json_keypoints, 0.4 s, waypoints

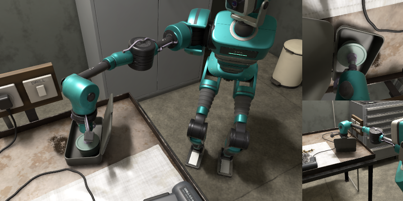R 659 -396 35, 14 -4 -99, 76 -64 13, 40. Camera 1067 -54 631, -72 -24 -65, -31 95 -1
{"arm": {"points": [641.9, -391.4, 154.2, 635.8, -377.2, 31.5, 681.4, -415.4, 39.4]}}

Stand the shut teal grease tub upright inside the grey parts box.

{"arm": {"points": [641.2, -390.6, 161.0, 634.5, -377.4, 38.2, 680.1, -415.5, 46.3]}}
